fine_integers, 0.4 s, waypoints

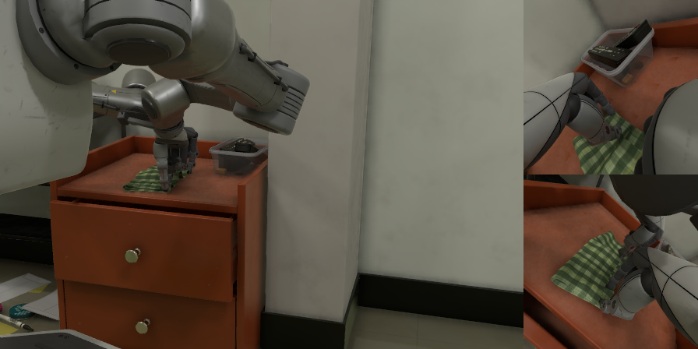R 639 206 416, -1 3 -100, 88 47 1, 11, tips 15 32 134, 16 71 136, 7 47 80, -11 43 72. L 759 257 416, 0 -3 -100, -99 16 -1, 11, tips 15 -31 134, 16 -69 136, 7 -47 80, -10 -44 71. Camera -393 -686 789, 82 51 -25, 53 -85 2
63888,20597,41631,-16059,-26719,-370,1127,1544,3154,13400,1627,7109,13592,690,4694,8016,-1067,4332,7167,75946,25679,41615,20281,-23746,425,1118,1532,-3081,13397,1650,-6922,13550,666,-4717,8012,-1042,-4361,7131

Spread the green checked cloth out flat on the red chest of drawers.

63908,20532,41304,-16052,-26706,-332,298,1571,3620,13400,1728,6409,13492,681,4692,8058,-1067,4336,7198,75809,25612,41191,20265,-23738,396,289,1661,-3559,13400,1748,-6095,13571,703,-4718,8021,-1091,-4359,7135
